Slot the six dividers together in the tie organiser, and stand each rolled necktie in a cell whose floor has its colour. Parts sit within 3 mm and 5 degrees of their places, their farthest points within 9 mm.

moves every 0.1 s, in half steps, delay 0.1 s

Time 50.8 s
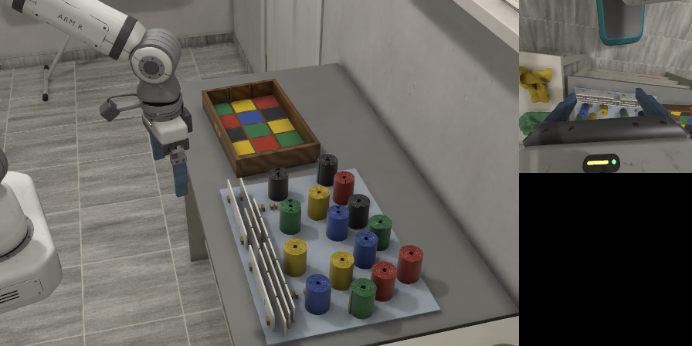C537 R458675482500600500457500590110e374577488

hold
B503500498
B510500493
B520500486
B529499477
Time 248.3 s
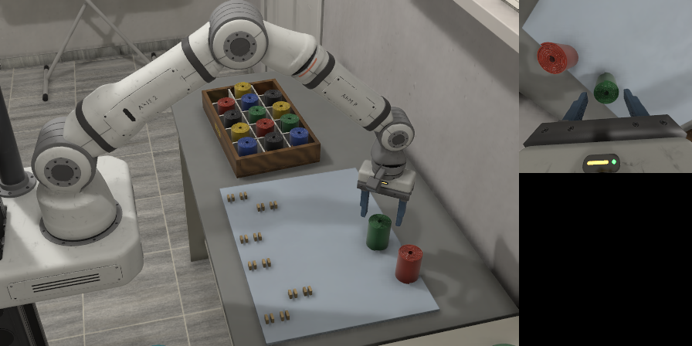C537 R564736520500600500409500540067e490621513

R500516500
R498508499500500500480
R500504500
R500504500
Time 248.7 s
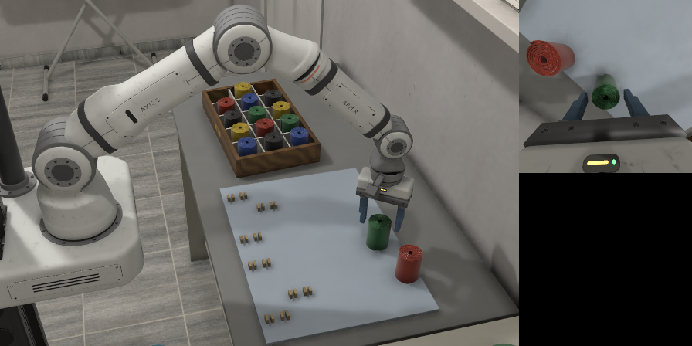C537 R564740521500600500409500540067e491623513

hold
hold
hold
hold
R500500500500500500497
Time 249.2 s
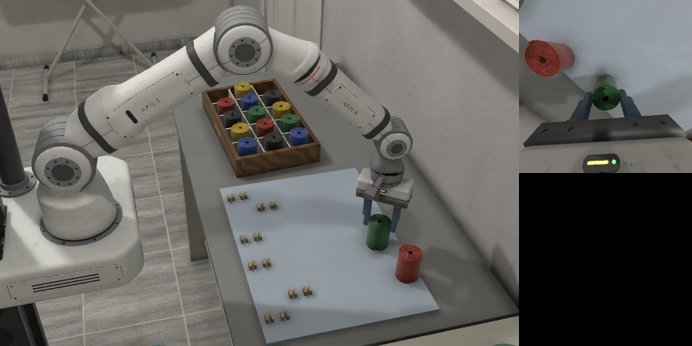C537 R564740521500600500409500540049e491623513

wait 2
R497478501
R495456507
R482436525
R467434549
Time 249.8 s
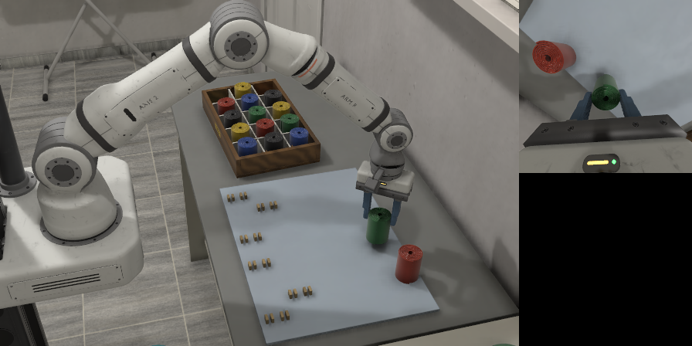C537 R563734522500600500409500540049e489621513

R452448572
R442470587
R440486593
R439490595
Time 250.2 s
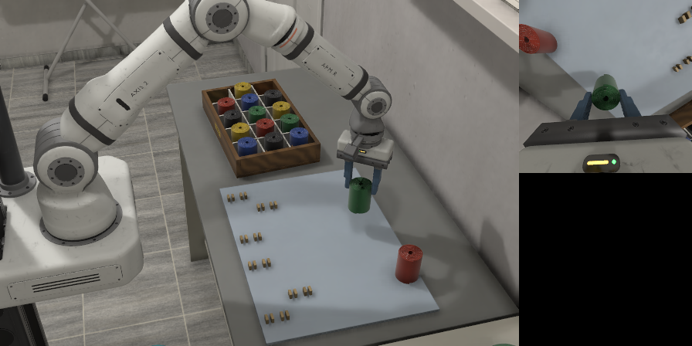C537 R552725538500600500409500540049e481611520

R437490594
R437492594
R439492595
R439492595
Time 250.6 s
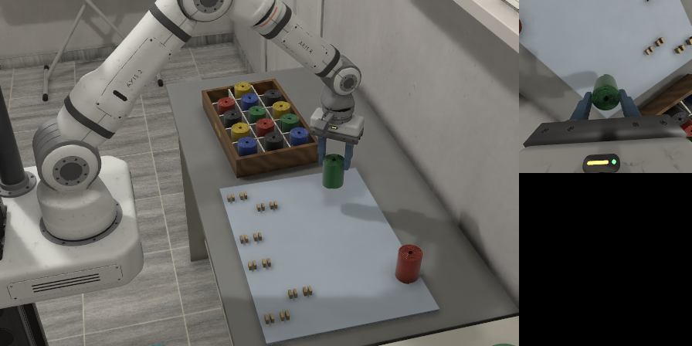C537 R539723558500600500409500540049e473606529

R437490594
R437492594
R437492594
R437492594
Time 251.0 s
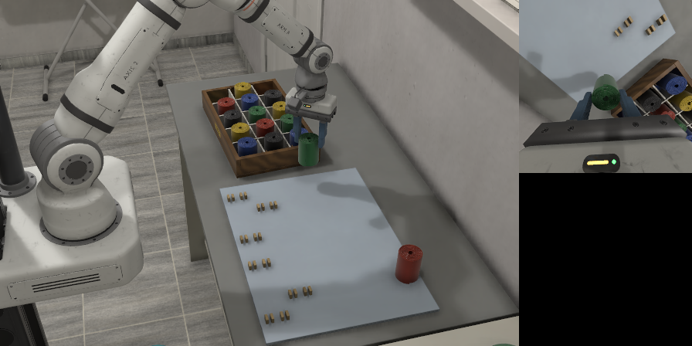C537 R526722578500600500409500540049e466604539

R437490594
R439490595
R439492595
R437492594
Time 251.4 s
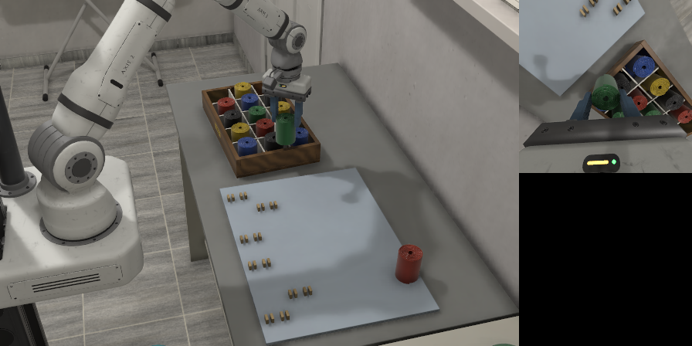C537 R513720598500600500409500540049e459603548

R437492594
R439492595
R439492595
R437490594
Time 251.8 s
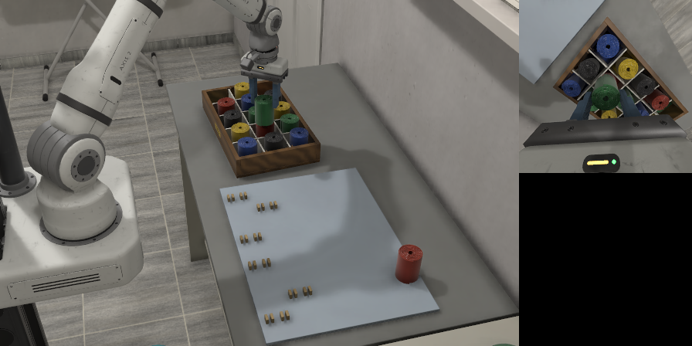C537 R500718618500600500409500540049e452606558

R435492593
R437492594
R439492595
R439492595
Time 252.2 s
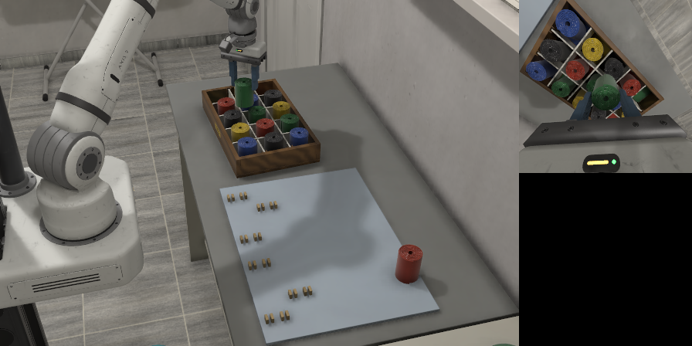C537 R486717638500600500409500540049e446610568

R438494592
R439498590
R446516582
R456536567
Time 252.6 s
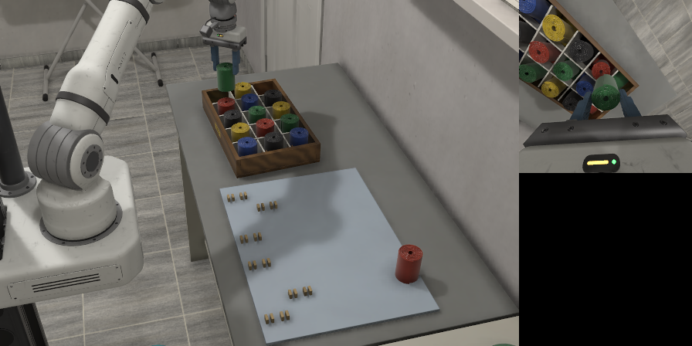C537 R473716658500600500409500540049e440619578

R475542540
R490536515
R499522502
R500512500
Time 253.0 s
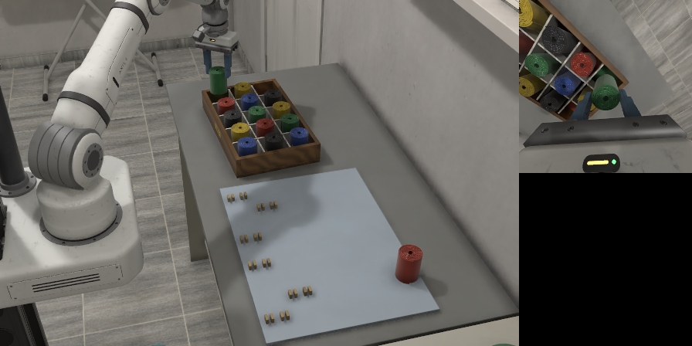C537 R468724665500600500409500540049e438628586

R500504500
hold
hold
R500514500
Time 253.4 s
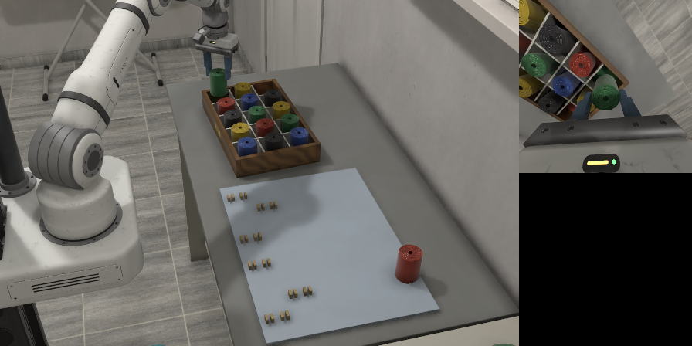C537 R468725665500600500409500540049e438629586

R502530501
R502548501
R501556503
R500548500
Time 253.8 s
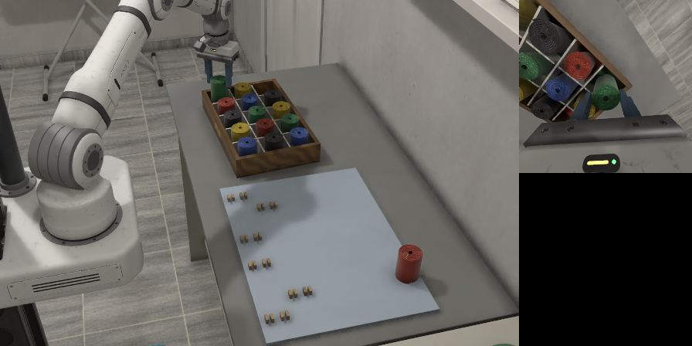C537 R469731666500600500409500540049e438632587

R500536500
R500522500
R500516500
hold
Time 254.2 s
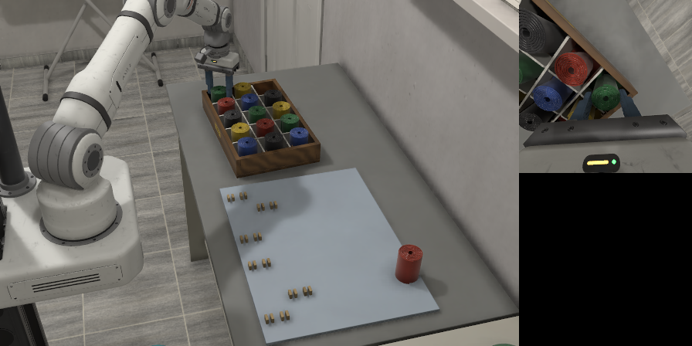C537 R469740666500600500409500540049e439637589

hold
R500500500
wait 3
R500500500500500500512
hold
hold
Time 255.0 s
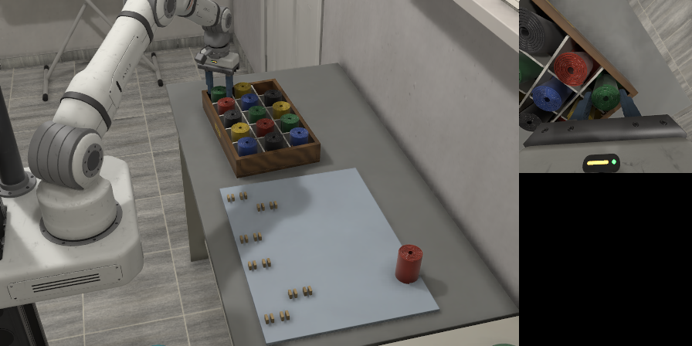C537 R469740666500600500409500540049e439637589

hold
R500492500
R501476498
R507456488500502500500
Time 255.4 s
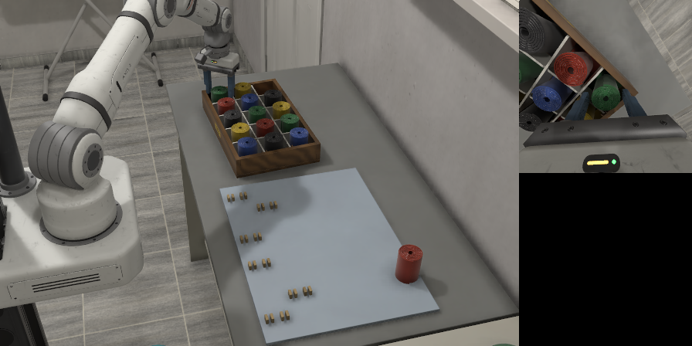C537 R469740666500600500409500540061e439637589

R520442465501506498500
R538444439501512498506
R551462421503516497500
R558482408501518496500
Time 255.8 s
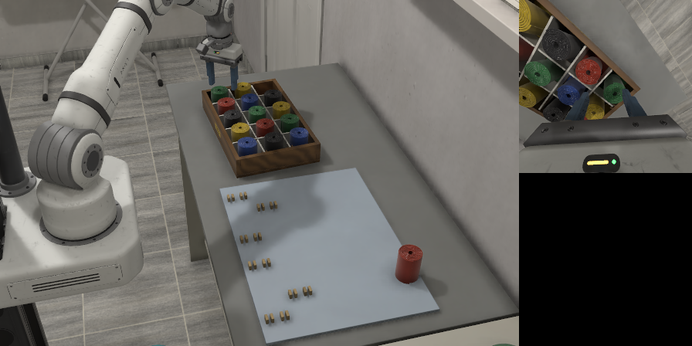C537 R473729659501600501410501545061e440626583

R559494405501518496500
R561500405501520496500
R561500405501520496500
R561500405501520496500
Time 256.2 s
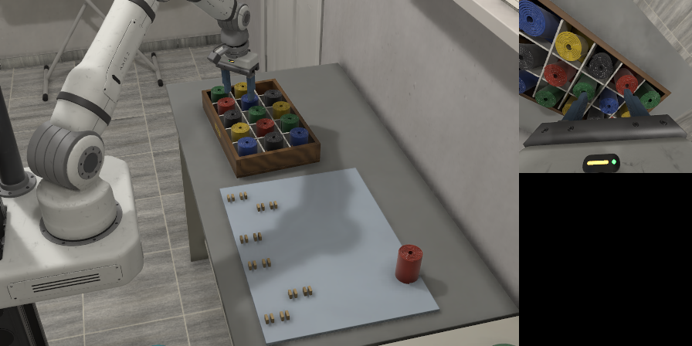C537 R485727639504600502418502556067e445614572

R561500405501518496500
R561500405501518496500
R561500405501520496500
R561500405501520496500
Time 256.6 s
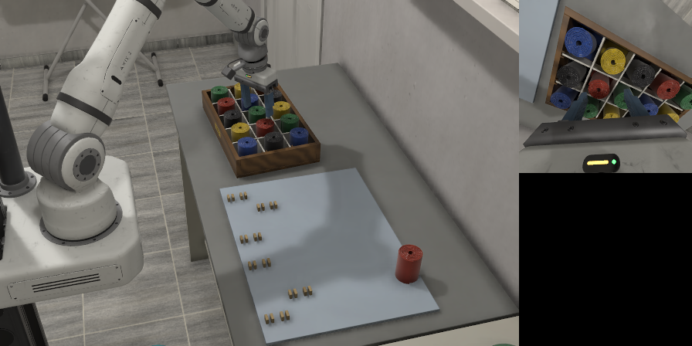C537 R499727619507600503426503567067e451608561

R561500405501520496500
R560500403501518496500
R560500403501518496500
R561500405501520496500
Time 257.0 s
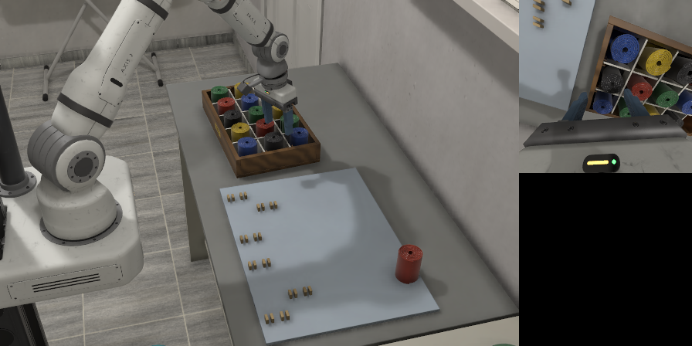C537 R511727599510599504437503577067e457604551

R561500405501520496500
R559500405501520496500
R559500405501520496500
R561500405501518496500
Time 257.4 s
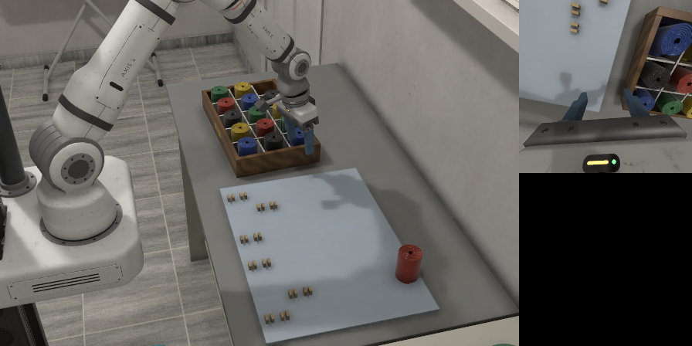C537 R524727578512599504449503586067e463602540

R562500403501518496500
R562500403501520496500
R559500405501520496500
R559500405500520496500
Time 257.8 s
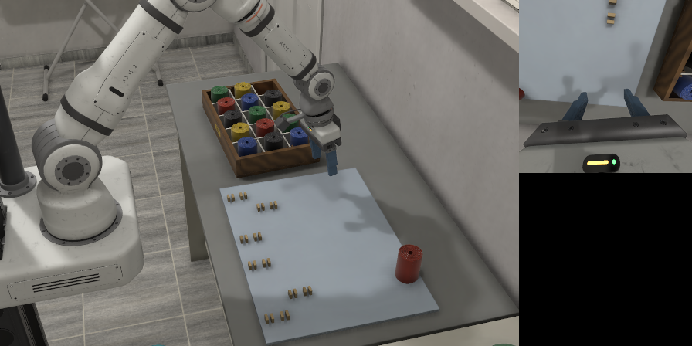C537 R537727558515599504462503592067e469602530

R562498403500520496500
R561498405502518494500
R561500405502518494500
R560500403501520496500
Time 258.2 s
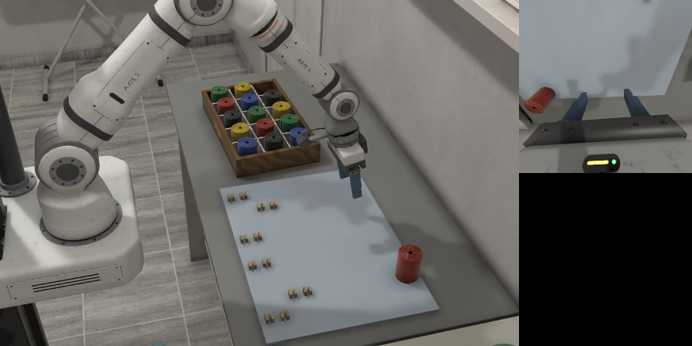C537 R550727537519598502475502597067e475605520

R560500403501520496500
R559500405501520496500
R559500405501518496500
R560502407501518496500
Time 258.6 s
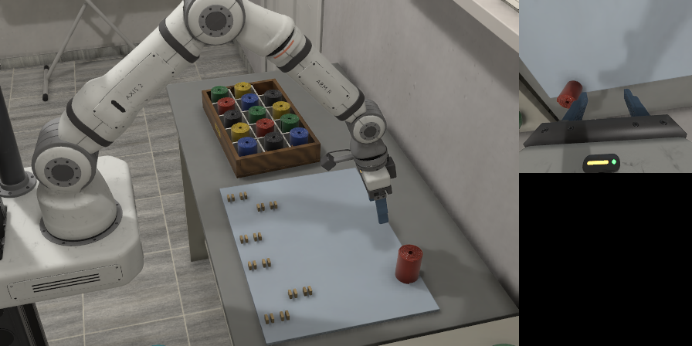C537 R563727517521598501490501599067e481609510

R554504411501518496500
R544510427501516496500
R528516455
R515520478501504498500
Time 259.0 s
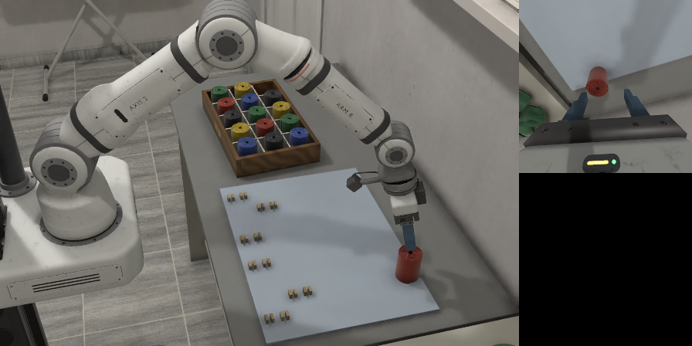C537 R575729499523597500502500600067e486616501

R505516493
hold
R499502502
hold
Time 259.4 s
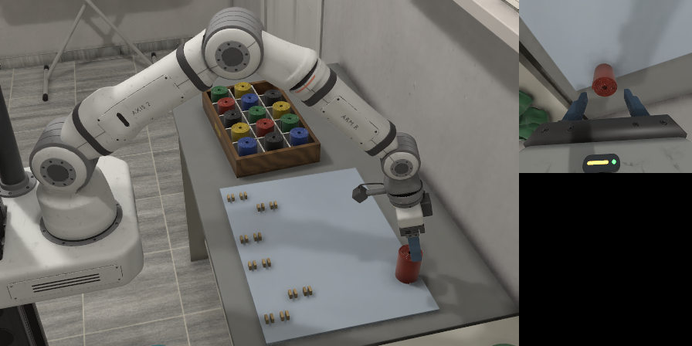C537 R577732496524597500504499600067e488618500

hold
hold
R498514499
R496528499
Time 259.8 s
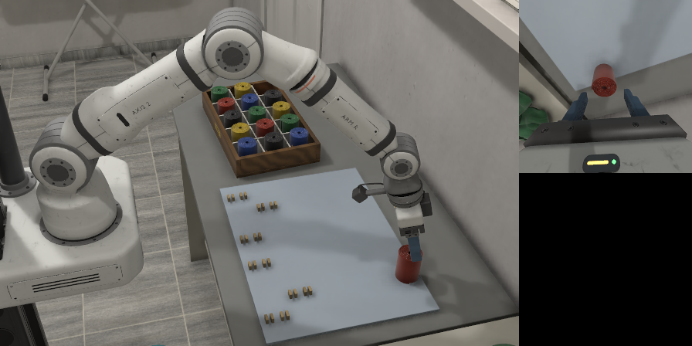C537 R577732496524597500504500600067e489618500

R498532499
R500522500
R500514500498500499500
R500508500498500499480
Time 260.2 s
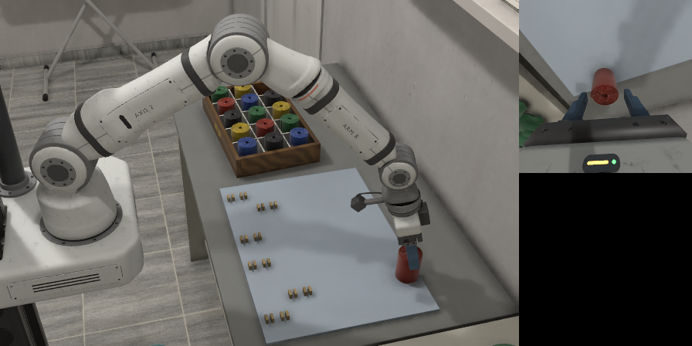C537 R576738496524597500504500600067e490621500

R499506502
R497504501
hold
hold
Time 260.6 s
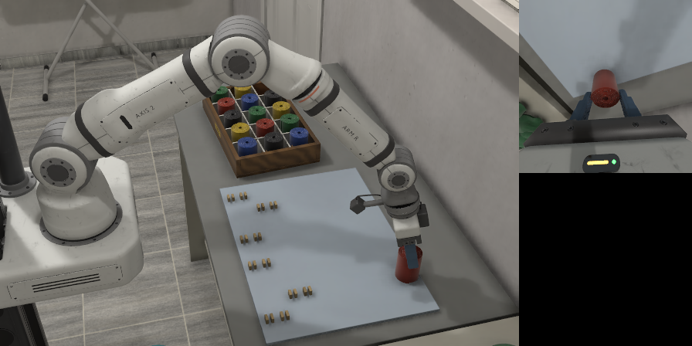C537 R576739496524597499504500600050e491622500

R500500500500500500497
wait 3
R498482506
R494466517500498500500
R481460546500492500500
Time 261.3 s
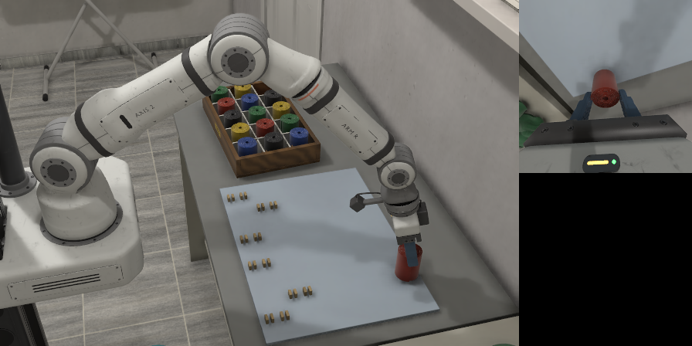C537 R576737497524597499504500600049e490621500

R468468575500486500500
R462476595500484500500
R458482602500482500500
R458484602500482500500
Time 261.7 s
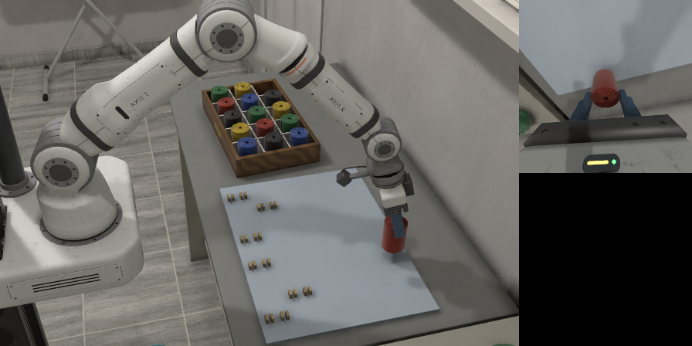C537 R569731513525597501494500600049e485614507

R458484602502482501500
R457486604502482501500
R457486604500482500500
R457486604499482502500
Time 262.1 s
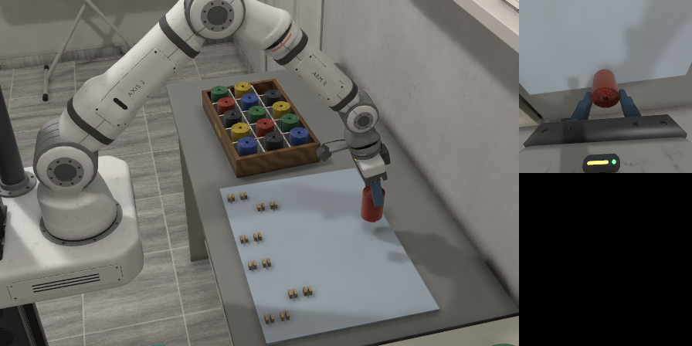C537 R560728535524597505481500598049e479609517

R460484602500482500500
R460486602502480501500
R457486604502480501500
R457486604500482500500
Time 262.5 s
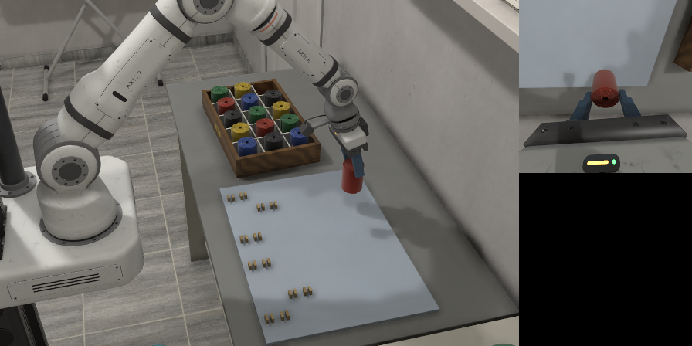C537 R551725557523597508467500594049e474606527

R457484604500482500500
R458484602500482500500
R458486602502482501500
R457486604502482501500
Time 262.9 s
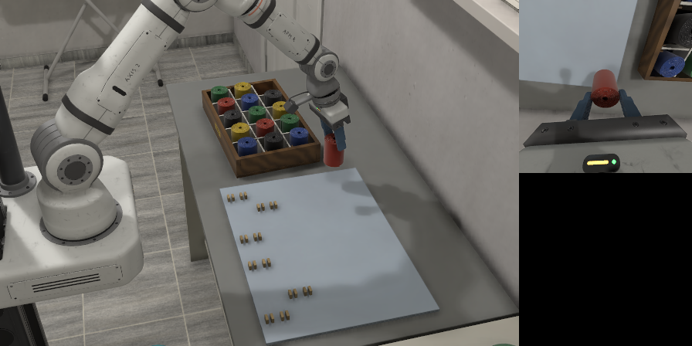C537 R542722579522597510455501589049e468605537

R457486604500482500500
R458486602500482500500
R458486602502482501500
R458484602502482501500
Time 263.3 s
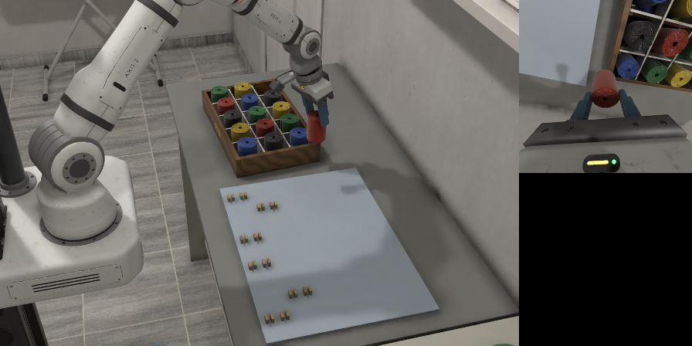C537 R533719601520597513443501582049e463606546

R457486604500482500500
R457486604500482500500
R458486602500480500500
R456484601502480501500
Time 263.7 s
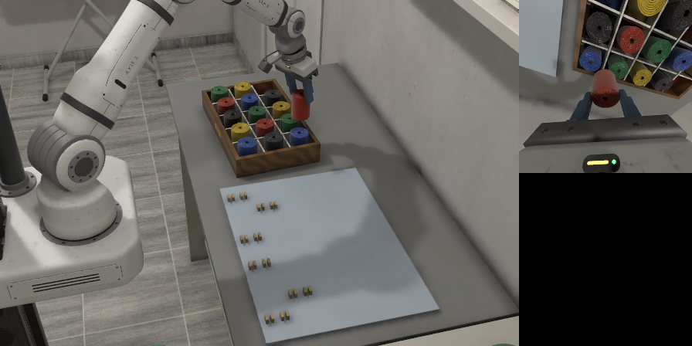C537 R524716623518597516433501574049e459609556

R455486603502482501500
R457486604500482500500
R458486602500482500500
R458486602502482501500
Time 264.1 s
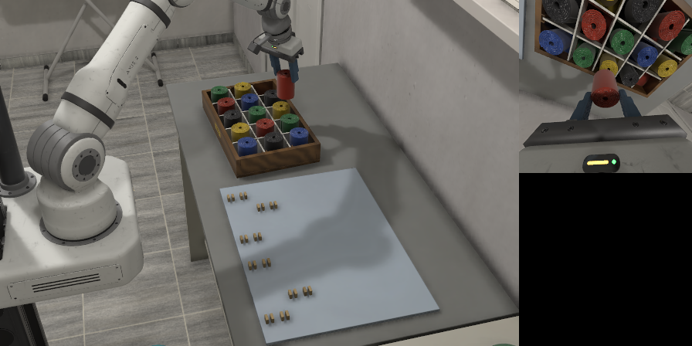C537 R515713645516597518423501564049e455615566

R458486602502482501500
R458494602500482500500
R460510596500482500500
R468538575500486500500
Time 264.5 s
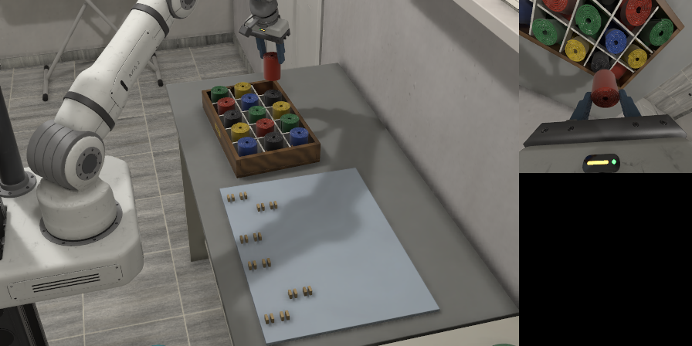C537 R507711664513597520416500555049e452626577

R479560552502492501500
R490556526503496499500
R497540509
R498522499
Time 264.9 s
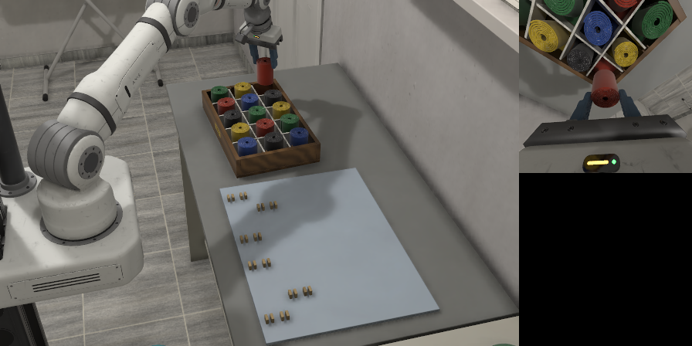C537 R502722676512597521413500548049e451640585

R501512498
hold
hold
hold
hold
